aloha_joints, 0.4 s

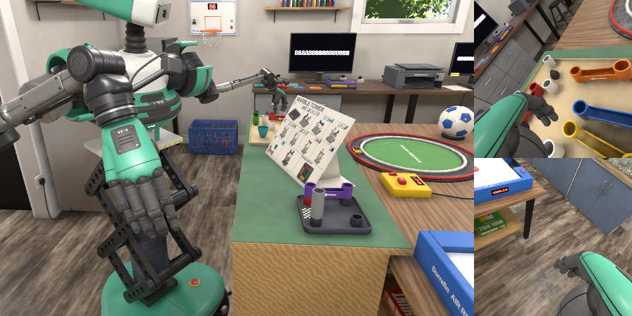R joints 77 63 -48 92 -110 90 -123, 560 -349 1074, -8 34 -94, 85 -47 -24, 96, tips 15 -12 123, 21 106 124, 4 106 125, -13 107 122, -28 104 102. L joints 138 136 -99 74 39 -68 28, 45 848 895, 1 -1 -100, -1 -100 1, 56, tips 15 -11 125, 24 -82 125, 7 -83 125, -10 -41 66, -22 -39 60. Torso joints 257. Base. Camera 945 -636 1338, -58 72 -38, 78 62 0
[2.415, 2.379, -1.729, 1.290, 0.686, -1.189, 0.487, 0.58, 0.015, -0.011, 0.125, 0.024, -0.082, 0.125, 0.007, -0.083, 0.125, -0.010, -0.041, 0.066, -0.022, -0.039, 0.060, 1.351, 1.098, -0.841, 1.602, -1.919, 1.578, -2.147, 1.00, 0.015, -0.012, 0.123, 0.021, 0.106, 0.124, 0.004, 0.106, 0.125, -0.013, 0.107, 0.122, -0.028, 0.104, 0.102, 0.257, 0.000, 0.000, 0.000]

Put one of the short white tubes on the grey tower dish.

[2.447, 2.363, -1.724, 1.061, 0.729, -1.035, 0.324, 0.59, 0.015, -0.011, 0.125, 0.024, -0.082, 0.125, 0.007, -0.083, 0.125, -0.010, -0.041, 0.066, -0.021, -0.039, 0.060, 1.353, 1.098, -0.841, 1.602, -1.919, 1.581, -2.146, 1.00, 0.015, -0.012, 0.123, 0.021, 0.106, 0.124, 0.004, 0.106, 0.125, -0.013, 0.107, 0.122, -0.028, 0.104, 0.102, 0.256, 0.000, 0.000, 0.000]
